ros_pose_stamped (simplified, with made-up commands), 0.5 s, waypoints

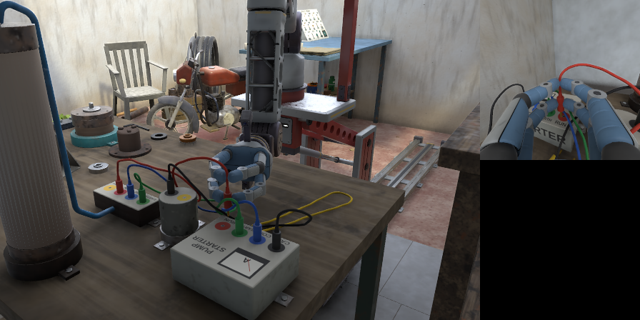R 957 335 116, 92 38 2, 38 -92 -1, 0, tips 19 -7 148, 18 8 148, -18 12 146, -18 -11 146. Camera 1405 703 395, -73 -57 -38, -61 80 -1
pose: {position: {x: 0.9566, y: 0.3352, z: 0.1159}, orientation: {x: -0.685, y: -0.134, z: -0.702, w: 0.142}}
gripper: {position: 0.0000}
thumb: {thumb_x: 0.0186, thumb_y: -0.0072, thumb_z: 0.1475}
index: {index_x: 0.0184, index_y: 0.0078, index_z: 0.1476}
middle: {middle_x: -0.0184, middle_y: 0.0115, middle_z: 0.1460}
ring: {ring_x: -0.0184, ring_y: -0.0106, ring_z: 0.1459}

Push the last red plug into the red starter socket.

pose: {position: {x: 0.9422, y: 0.3360, z: 0.1150}, orientation: {x: -0.686, y: -0.134, z: -0.701, w: 0.142}}
thumb: {thumb_x: 0.0186, thumb_y: 0.0110, thumb_z: 0.1380}
index: {index_x: 0.0184, index_y: -0.0185, index_z: 0.1334}
middle: {middle_x: -0.0184, middle_y: -0.0097, middle_z: 0.1357}
ring: {ring_x: -0.0184, ring_y: 0.0107, ring_z: 0.1353}
